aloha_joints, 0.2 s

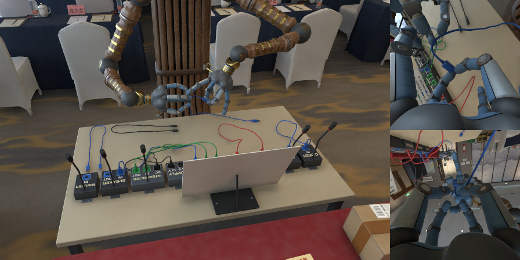R joints 97 32 -110 108 114 -66 -119, 516 -70 210, 9 99 -6, -59 10 80, 37, tips 0 -28 179, 29 0 179, 0 29 179, -29 0 179. L joints 59 68 -110 129 59 -52 78, 524 26 178, 18 -57 -80, -98 -10 -14, 5, tips 0 12 160, 115 0 177, 0 -13 161, -116 0 177. Torso joints 384. Base. Camera 1774 -275 965, -79 15 -60, 19 98 0
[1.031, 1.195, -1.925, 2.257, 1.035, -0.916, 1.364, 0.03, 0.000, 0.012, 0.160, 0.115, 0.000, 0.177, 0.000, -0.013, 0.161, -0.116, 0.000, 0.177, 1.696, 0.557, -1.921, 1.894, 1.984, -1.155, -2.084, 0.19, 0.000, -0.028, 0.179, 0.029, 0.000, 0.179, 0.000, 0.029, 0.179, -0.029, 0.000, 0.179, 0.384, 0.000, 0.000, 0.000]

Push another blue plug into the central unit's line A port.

[1.031, 1.195, -1.925, 2.258, 1.034, -0.916, 1.365, 0.00, 0.000, -0.002, 0.149, 0.116, 0.000, 0.177, 0.001, 0.009, 0.144, -0.116, 0.000, 0.177, 1.703, 0.567, -1.935, 1.904, 1.989, -1.133, -2.068, 0.21, 0.000, -0.031, 0.179, 0.031, 0.000, 0.179, 0.000, 0.031, 0.179, -0.031, 0.000, 0.179, 0.384, 0.000, 0.000, 0.000]
